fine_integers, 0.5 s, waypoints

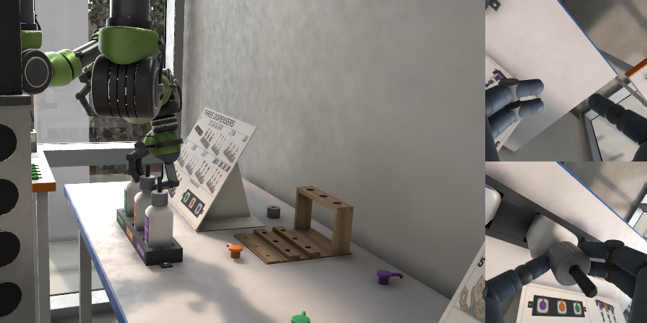R 266 1 130, -11 38 -92, -25 88 40, 30, tips 0 -24 128, 12 23 130, -12 24 131. L 367 385 242, 0 0 -100, -34 94 0, 45, tips 0 32 130, 12 -31 131, -12 -31 131. Base. Camera -479 -1051 464, 69 69 -20, 71 -70 5
26573,139,13022,4137,-29876,-6222,3027,0,-2379,12844,1152,2302,13010,-1151,2414,13061,36712,38539,24235,5415,-30910,48,4543,0,3175,12951,1151,-3078,13081,-1152,-3078,13081,0,0,0

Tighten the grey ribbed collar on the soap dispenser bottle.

26858,-142,13022,-14974,-28954,-6057,1553,0,-1379,12444,1152,1502,12710,-1152,1514,12661,36687,38487,24264,5416,-30916,38,4453,0,3187,12909,1151,-3075,13010,-1151,-3075,13010,-3,32,4
